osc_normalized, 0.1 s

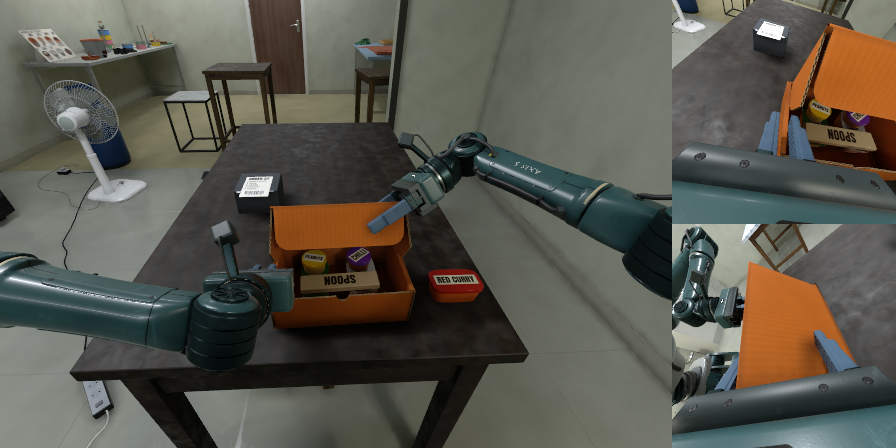R 549 -92 164, -24 84 -49, 91 2 -42, 81. L 476 94 118, 87 1 -50, 0 -100 -1, 14. Base. Head -3 36. Camera 116 -5 470, 81 -4 -58, -6 -100 0

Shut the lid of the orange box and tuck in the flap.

[0.000, 0.000, 0.000, 0.000, 0.000, 0.000, -0.45, -0.003, 0.128, 0.021, -0.002, 0.100, -0.004, 0.74, 0.000, 0.000, 0.000, 0.000, 0.000]
